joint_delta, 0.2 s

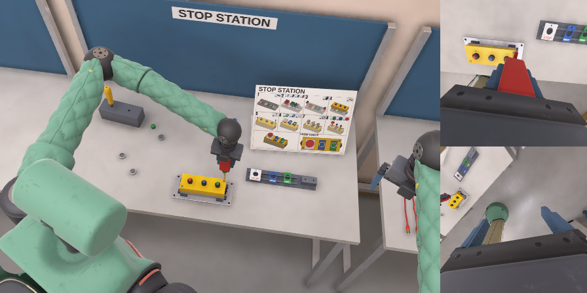R joints 129 75 -97 106 -71 116 -145, 606 -533 649, 0 0 -100, 0 -100 0, 110. L joints 89 30 -101 114 -96 81 -76, 655 -1 210, -1 2 -100, 35 -94 -2, 42. Torso joints 838. Base. Camera 1 -429 1525, 45 31 -84, 59 -80 2

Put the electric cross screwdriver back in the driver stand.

R500501500501500500500500 L500501499502496498501489
